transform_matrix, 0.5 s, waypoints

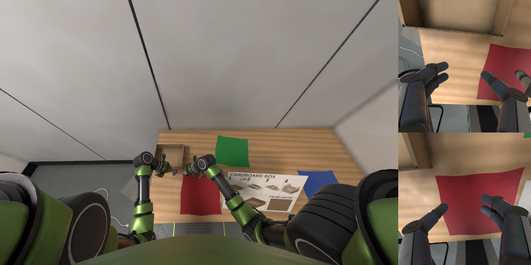R 355 31 109, 0 -1 -100, 0 -100 1, 60, tips 0 -40 146, 12 38 147, -12 38 147. L 359 198 128, 0 -2 -100, 0 -100 2, 60, tips 0 39 145, 12 -38 146, -12 -38 146. Base. Camera 103 0 971, 56 0 -83, -1 -100 0
right matrix: 1.000 0.002 0.002 0.355 0.002 -1.000 -0.005 0.031 0.002 0.005 -1.000 0.109; gripper: 0.060; thumb: 0.000 -0.040 0.146; index: 0.012 0.038 0.147; middle: -0.012 0.038 0.147
left matrix: 1.000 -0.002 -0.003 0.359 -0.002 -1.000 -0.025 0.198 -0.002 0.025 -1.000 0.128; gripper: 0.060; thumb: 0.000 0.039 0.145; index: 0.012 -0.038 0.146; middle: -0.012 -0.038 0.146
base: 0.000 0.000 0.000

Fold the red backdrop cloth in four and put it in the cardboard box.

right matrix: 1.000 0.002 -0.002 0.189 0.002 -1.000 -0.007 -0.015 -0.002 0.007 -1.000 0.055; gripper: 0.062
left matrix: 1.000 -0.002 -0.001 0.365 -0.002 -1.000 -0.027 0.031 -0.001 0.027 -1.000 0.067; gripper: 0.061; thumb: 0.000 0.040 0.145
